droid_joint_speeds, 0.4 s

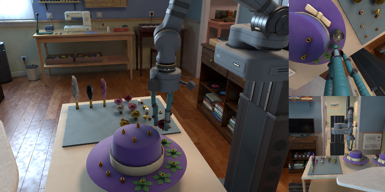R joints -81 86 47 114 -6 21 -15, 426 126 903, 0 -1 -100, 10 -99 1, 38. Torso joints 861. Camera 652 831 1336, -20 -89 -41, -98 22 0

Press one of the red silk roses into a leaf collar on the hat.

[-0.12, 0.07, 0.12, -0.06, 0.01, -0.07, 0.07, 0.77, -0.003]
